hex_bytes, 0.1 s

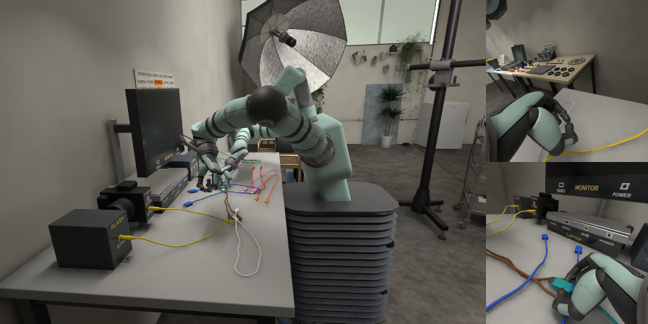R -101 422 1063, 10 81 -58, -98 -1 -18, 7, tips 16 24 92, 15 48 94, 6 38 52. L -119 282 687, -33 87 -37, -75 0 66, 0, tips 14 -32 90, 15 -47 92, 5 -36 63. Base. Camera 423, -1 27 96, 100 2 0

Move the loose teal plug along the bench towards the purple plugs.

800800800800800800FFF7F47B38407F385984D8007F3821800800800800800800FEA800800800800800800800800800800800800
